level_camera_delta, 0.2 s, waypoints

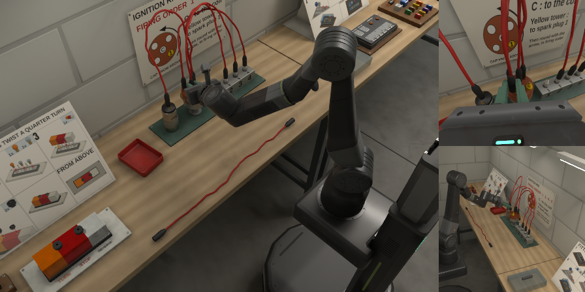R -114 933 1052, -43 42 80, 89 2 46, 15. Base. Camera 1118, -2 77 64, 100 3 0

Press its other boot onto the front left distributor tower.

R502502513506498501485 B500500500
